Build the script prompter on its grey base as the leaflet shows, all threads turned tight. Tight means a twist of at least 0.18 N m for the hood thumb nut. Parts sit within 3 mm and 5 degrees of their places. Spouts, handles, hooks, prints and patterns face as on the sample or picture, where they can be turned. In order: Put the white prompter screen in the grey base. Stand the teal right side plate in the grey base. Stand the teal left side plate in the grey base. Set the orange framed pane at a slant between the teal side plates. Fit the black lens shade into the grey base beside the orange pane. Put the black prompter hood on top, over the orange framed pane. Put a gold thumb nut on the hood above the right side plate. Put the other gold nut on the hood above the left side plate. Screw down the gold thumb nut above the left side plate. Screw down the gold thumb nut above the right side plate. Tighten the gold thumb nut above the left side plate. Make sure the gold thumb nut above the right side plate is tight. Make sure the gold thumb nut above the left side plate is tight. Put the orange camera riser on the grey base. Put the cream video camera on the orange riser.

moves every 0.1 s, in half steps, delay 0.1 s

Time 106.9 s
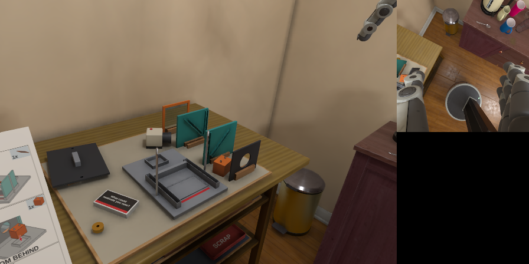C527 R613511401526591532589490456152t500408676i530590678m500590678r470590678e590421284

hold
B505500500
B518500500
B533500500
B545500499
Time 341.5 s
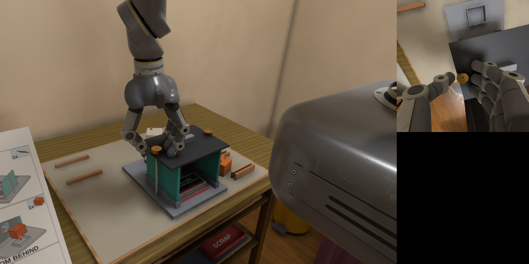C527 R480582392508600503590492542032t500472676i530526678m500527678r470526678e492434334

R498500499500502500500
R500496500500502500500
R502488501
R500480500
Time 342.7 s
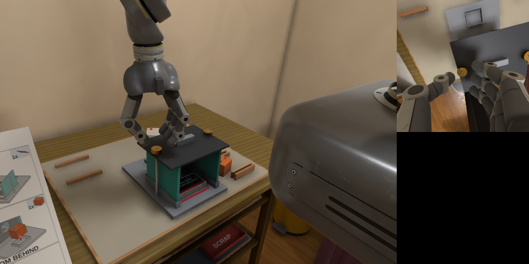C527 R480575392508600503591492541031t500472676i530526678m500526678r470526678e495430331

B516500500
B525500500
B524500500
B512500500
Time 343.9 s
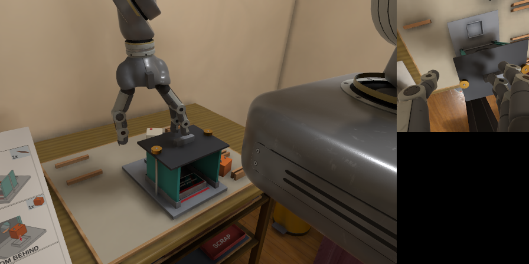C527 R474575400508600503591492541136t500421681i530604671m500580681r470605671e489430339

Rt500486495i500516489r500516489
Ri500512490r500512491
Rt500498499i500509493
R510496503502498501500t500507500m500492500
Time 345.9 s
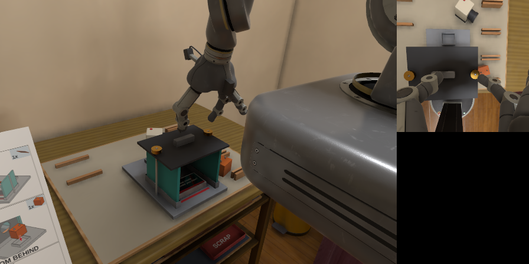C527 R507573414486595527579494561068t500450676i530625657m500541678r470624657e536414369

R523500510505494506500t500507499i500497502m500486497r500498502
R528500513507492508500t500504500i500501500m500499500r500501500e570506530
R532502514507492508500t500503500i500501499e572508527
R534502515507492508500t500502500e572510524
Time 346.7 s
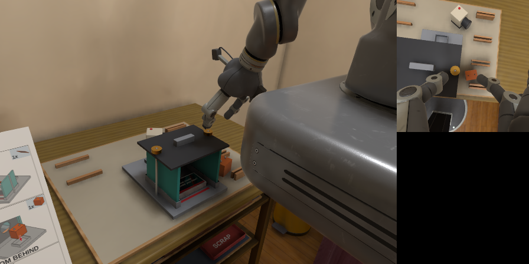C527 R521574420470589534570496571059t500458676i530625657m500540678r470624658e568419379

R555514524509486514500e609536515
R559518525509486514500e620548511
R561528526511486516500e634562506
R557538524509486514500e636578503
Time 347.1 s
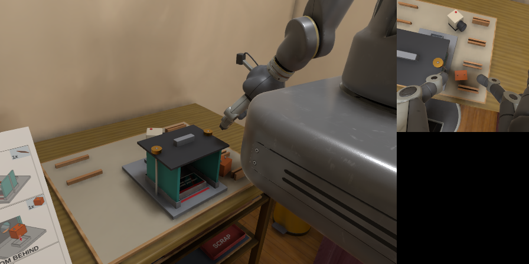C527 R533578426457583537562498578059t500458676i530625657m500540678r470624658e594429382

R542548517508488513500e616586505
R526554509504492511500
R506548502504496505500
R495536496
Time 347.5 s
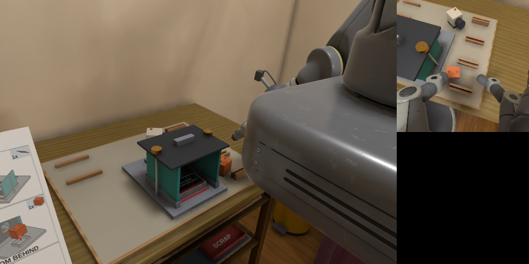C527 R539588429448577537557499582059t500458676i530625657m500540678r470624658e612445384

R492530491500500500500
R493528492
R493526492
R490524493
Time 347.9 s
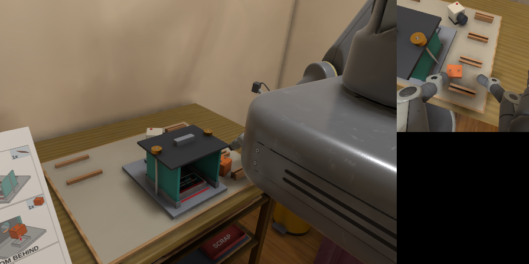C527 R538595427448577537557499582059t500458676i530625657m500540678r470624658e611451389

R489522492
R490518490
R490516490
R488514489
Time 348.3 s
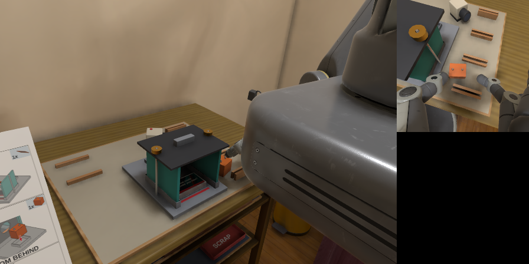C527 R535599425448577537557499582059t500458676i530625657m500540678r470624658e608454393

R487514490
R489512492
R495506494
hold
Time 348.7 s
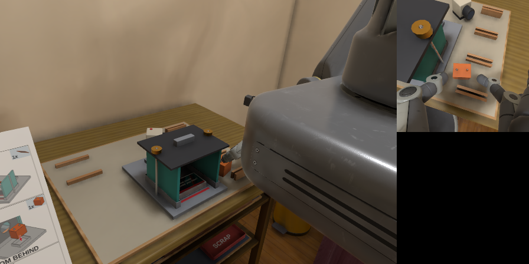C527 R533602423448577537557499582059t500458676i530625657m500540678r470624658e607457396

hold
hold
R492514507
R483530512
R479536514
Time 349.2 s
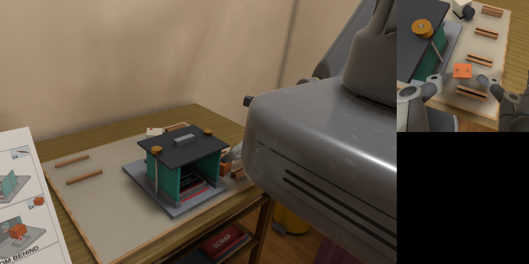C527 R532603423448577537557499582059t500458676i530625657m500540678r470624658e606458397

R480536513
R484534511498500499500
R487528510
R492516507
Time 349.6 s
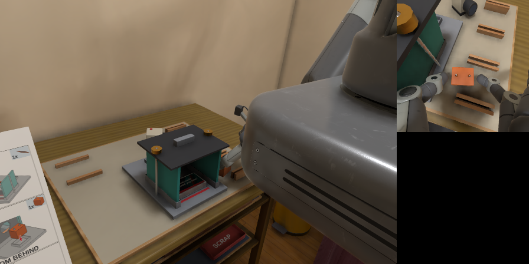C527 R528612427448578536557499582059t500458676i530625657m500540678r470624658e602467403

hold
hold
hold
hold
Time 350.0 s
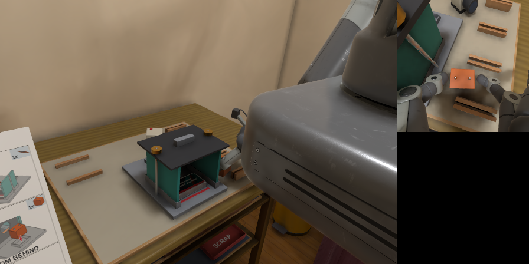C527 R527613427449578536557499582059t500458676i530625657m500540678r470624658e601468404

Rt500505500m500495500
hold
Rt500505500m500495500
Rt500505500m500495500
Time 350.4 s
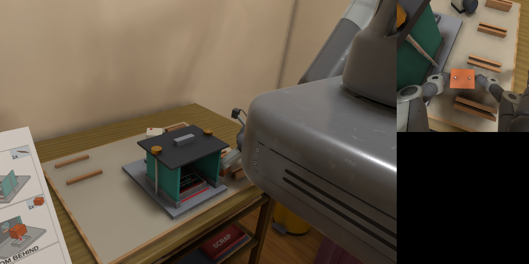C527 R527613427449578536557499582052t500461676i530625657m500536678r470624658e601468404

Rt500505500m500495500
Rt500501500m500495500
Rt500504499i500499501m500493498
Rt500513496i500495505m500480494r500497503
Rt500522493i500493506m500469488r500493506
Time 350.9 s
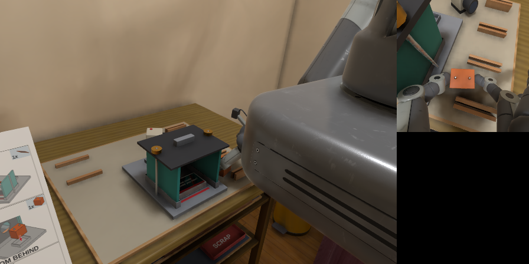C527 R527613427449578536557499582044t500464676i530624658m500532678r470623658e601468404

Rt500524492i500493506m500467487r500490508
Ri500492506m500466487r500492507
Rt500523493i500492506r500492506
Ri500492506r500493505
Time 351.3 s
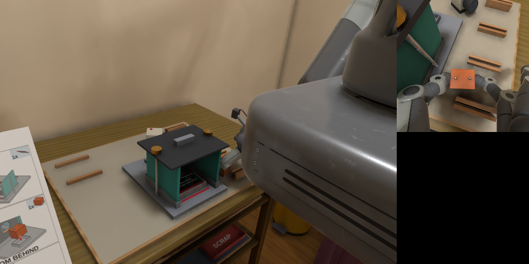C527 R527613427449578536557499582043t500466675i530615665m500531677r470615666e601468404

Ri500492505
Ri500492505
hold
Ri500494503
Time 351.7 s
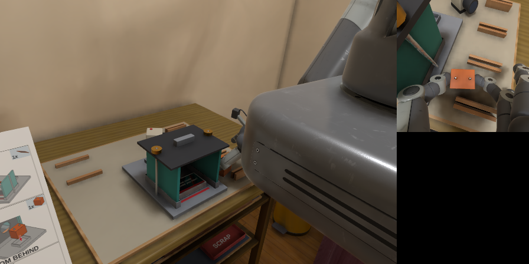C527 R527613427449578536557499582043t500466675i530605671m500531677r470606672e601468404

hold
Ri500496502
R503490500i500496502
R509472502
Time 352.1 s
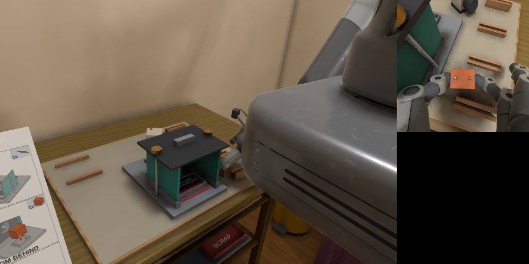C527 R527612427449578536557499582043t500466675i530599675m500531677r470606672e601467403

R515458506
R520456513i500498501
R524454518
R524450521
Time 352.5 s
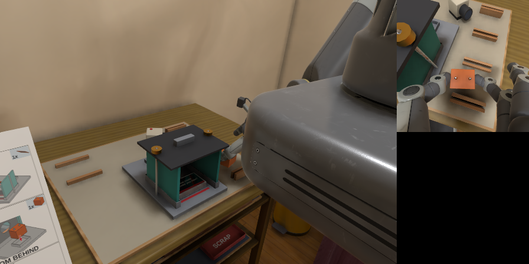C527 R532603430449578536557499582043t500466675i530597676m500531677r470606672e605458397

R519434522e519444455
R513412520e518430443
R502398514e516424432
R489392504e509426429
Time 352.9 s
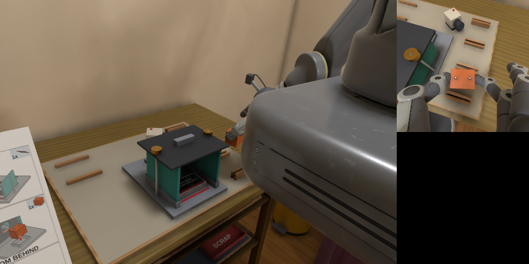C527 R535587434449578536557499582043t500466675i530596676m500531677r470606672e608447389

R468400499499490502500
R447416497499474502500
R444440500500462500500
R455468503502456501500e586592493
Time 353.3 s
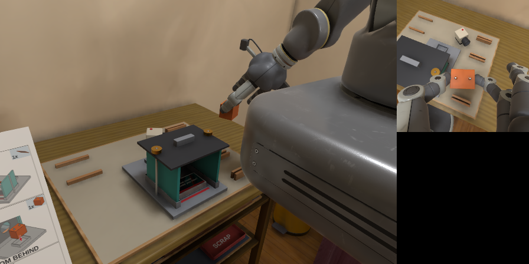C527 R525566433445579527542499591042t500466675i530596676m500531677r470606672e618440374

R459486504500454503500
R456492502499450504500
R452494501500440503500
R447498500499432502500
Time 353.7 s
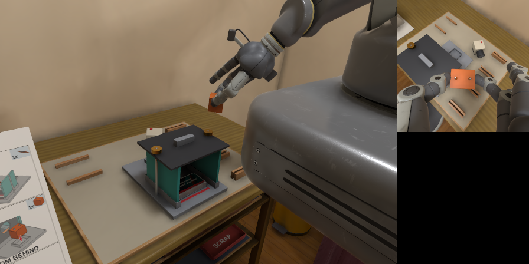C527 R517563433438578507510499599042t500466675i530596676m500531677r470606672e628457376

R444502500500428500500
R444502500500426500500
R444500500500426500500e412542586
R447500500500426500500e397530583
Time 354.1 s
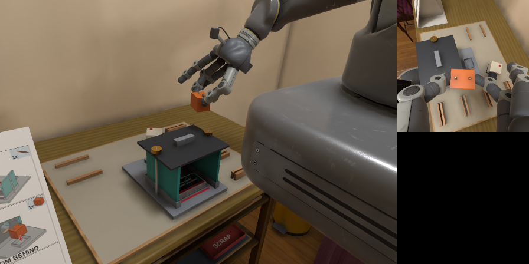C527 R504563433445578469450499586042t500466675i530596676m500531677r470606672e615476397

R448500499500426500500e381520578
R447500497501426498500e368508568
R447502497501426498500e355504558
R446506499501426498500e344502547
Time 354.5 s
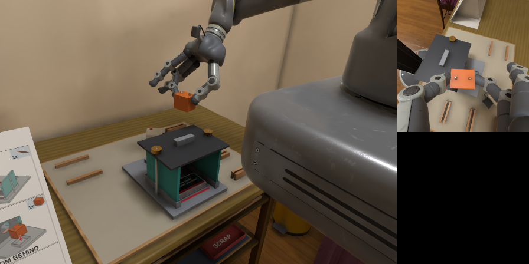C527 R493563432470578444411499546042t500466675i530596676m500531677r470606672e587479412

R447514497501426498500e339504533
R450524497501426498500e337510519
R455534496501426498500e341516505
R459544494501426498500e344518490
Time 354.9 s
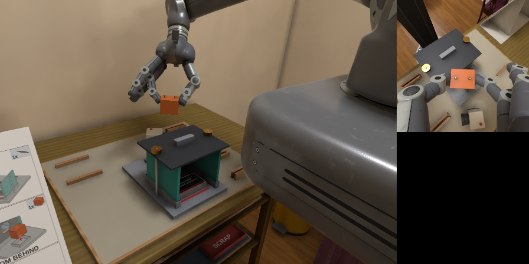C527 R482568431504577437400498491042t500466675i530596676m500531677r470606672e552482417

R465552496503424500500e355524480
R470564497504428498500e373534472
R475582496504442498500e399554474
R481596498501460498500e419564474
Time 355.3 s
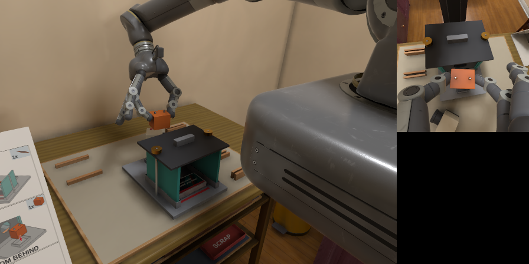C527 R475583430535578447418498443042t500466675i530596676m500531677r470606672e524491412

R492602501501480498500e445572476
R496594502e466574482
R499574502
R500548503
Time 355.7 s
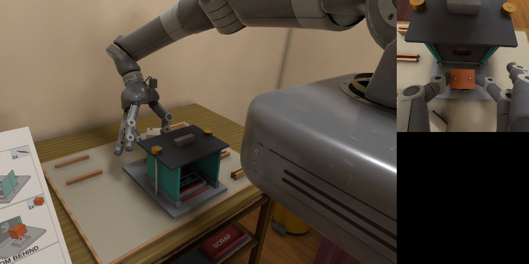C527 R474603430540577450423499436042t500466675i530596676m500531677r470606672e514507407

R500522500
hold
hold
R500498503502500501500
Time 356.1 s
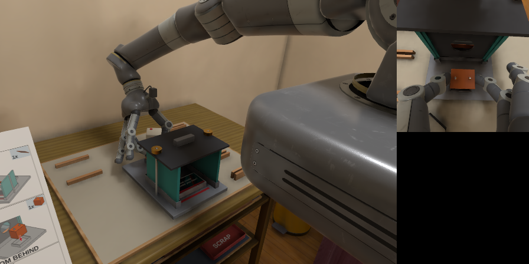C527 R474605430540577451423499436042t500466675i530596676m500531677r470606672e514509406

hold
R502500501
R503504502
R502508504
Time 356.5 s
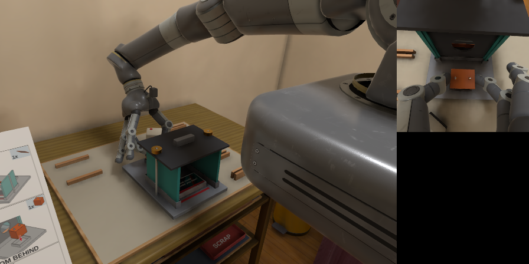C527 R474606431540578451423499436042t500466675i530596676m500531677r470606672e514509406

R501510506500500503500
R500510503
R502510501
R500510500
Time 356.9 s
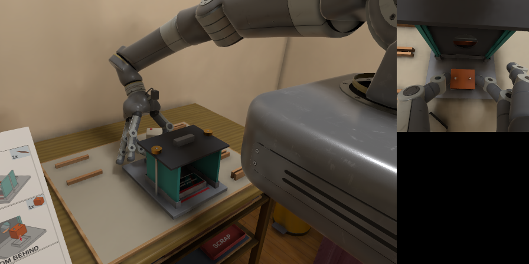C527 R474608431539578451423498436042t500466675i530596676m500531677r470606672e514510406

R500510500
R500510500
hold
R500500500
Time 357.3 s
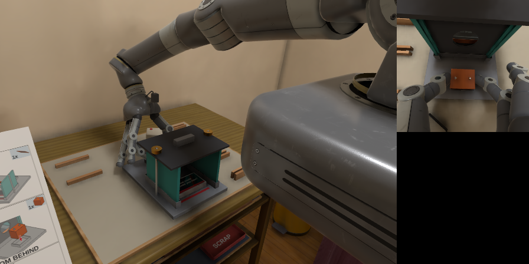C527 R474610431539578451423498436042t500466675i530596676m500531677r470606672e513512405

hold
hold
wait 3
Rt500519495i500499500m500470490r500502499
Rt500508498m500487497r500501499
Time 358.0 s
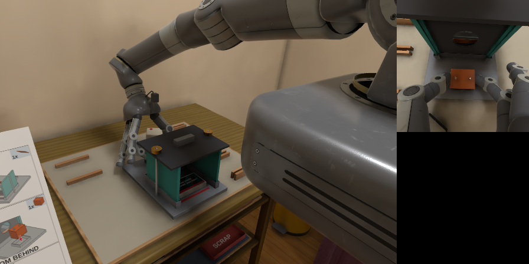C527 R474610431539578451423498436043t500466675i530596676m500531677r470606672e513512406

Rt500499500i500501500m500501500r500499500
Rt500498500i500501500m500502500r500499500
R500500500t500497500m500502500r500498502
Rt500496500m500503500r500497502
Rt500489500i500512493m500511500r500507496
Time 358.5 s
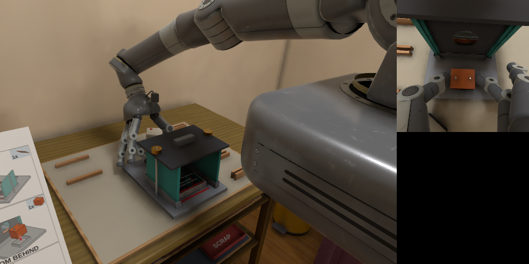C527 R474610431539578451423498436049t500463675i530596676m500534678r470605672e513512406

Rt500484500i500520488m500517500r500514490
Ri500520487r500515489
Ri500514489
Ri500510492r500506495
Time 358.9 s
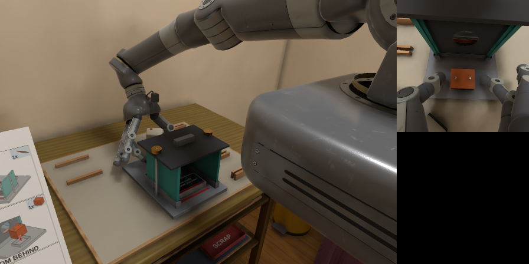C527 R474610431539578451423498436078t500449675i530616664m500550678r470615665e513512406

Rr500505496
Ri500504497r500505496
Ri500501499
R500498500r500505496
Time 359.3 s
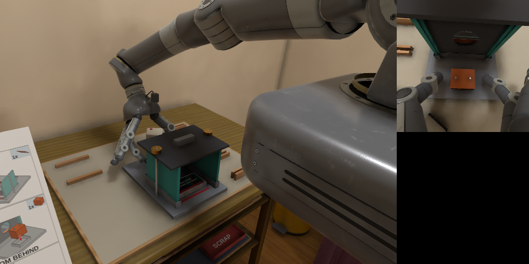C527 R474610431539578451423498436082t500447675i530624658m500551678r470620661e513512406

R500480500
R502458501i500503497
R500448513505518504500r500502498
R501448526510540507500
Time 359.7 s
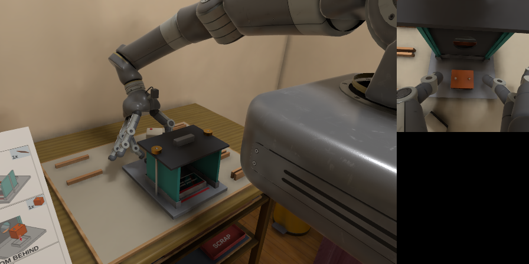C527 R474604432538579451422498437082t500447675i530622659m500551678r470623659e518505409

R503462535516558509500
R501482538520570510500
R499492537521576509500
R498494536521576506500e582434514
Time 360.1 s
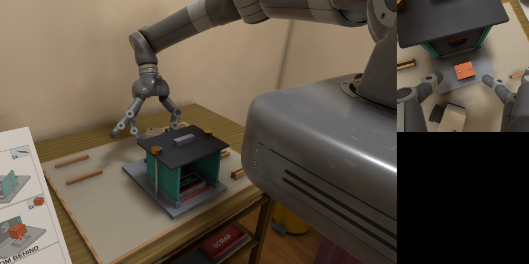C527 R474597440510587452402499478082t500447675i530622659m500552678r470623659e540496416

R497496533523576503500e556412505
R496498532524580498500e538408496
R498500529524580495500e511402486
R499500532524582491500e471400475
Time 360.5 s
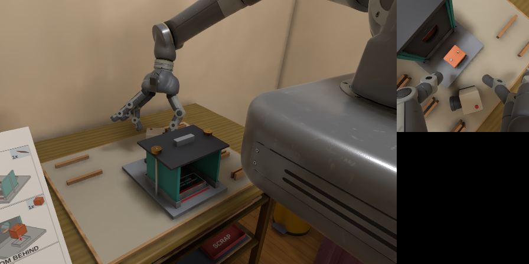C527 R472597446489593466404499528082t500447675i530622659m500552678r470623659e547482416

R495500534522582487500e435408463
R493500535519580485500e408426455
R491500538516578482500e404456457
R493502540513574480500
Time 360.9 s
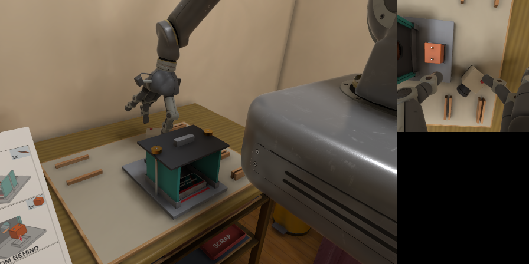C527 R471597454485598491439498579082t500446675i530622659m500552678r470623659e534463409

R492506537509564482500
R491508528506548485500
R494510518504532488500
R497506508502516494500
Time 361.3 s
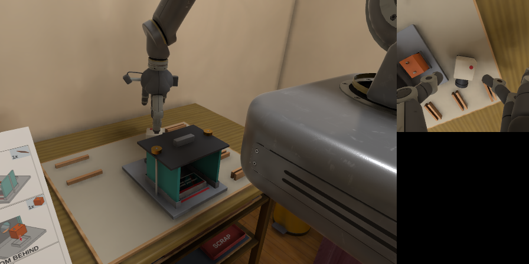C527 R470598462498600502486497599082t500446675i530622659m500552678r470623659e516464402

hold
hold
R500502500
hold
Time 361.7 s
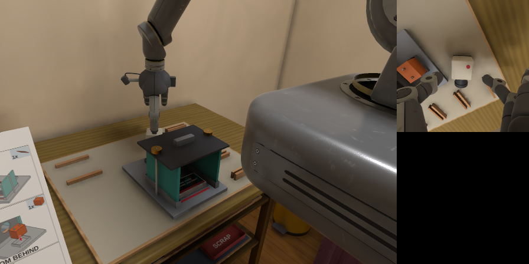C527 R470599463500600503490497599082t500446675i530622659m500552678r470623659e515464402

R500506500t500506500i500502498m500495500r500502498
R501520498
R503534500m500495500
R502540501t500505500m500495500
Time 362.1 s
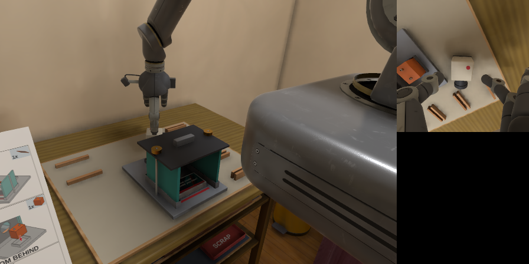C527 R470602463500600503490497599074t500451675i530622660m500548678r470622659e514468403

R499538502t500505500m500495500
R500536500500502500500m500495500
R500528500t500505500m500495500
R499514502m500495500
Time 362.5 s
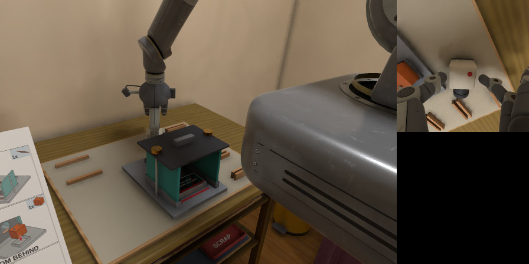C527 R470610463500600503490497599065t500455675i530621660m500543678r470622660e513473404

R498504499t500504500m500495500
Rt500504500m500495500
Rt500504500m500495500
Rt500504500m500495500
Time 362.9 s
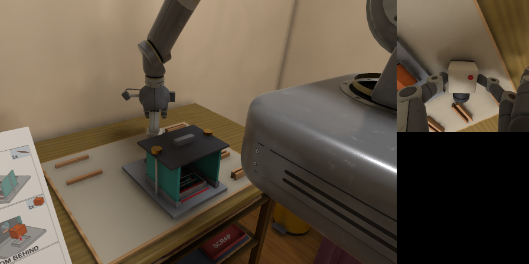C527 R470612463500600503491497600053t500460675i530621660m500536678r470622660e513474404

Rt500501500m500497499
Rt500510498i500501499m500483496r500500499
Rt500519495i500497502m500470490r500497503
Rt500524493i500493505m500465487r500493505
Ri500493505r500493505
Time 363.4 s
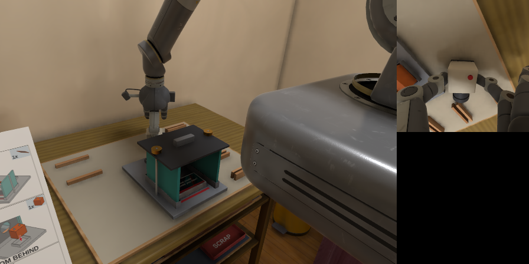C527 R470612463500600503491497600049t500462675i530614666m500533677r470617664e513474404

R500492500t500525493i500496503m500464487r500492506
R500470500500504500500i500499501r500492505
R500446490500516500500r500492505
R505434464500542500500
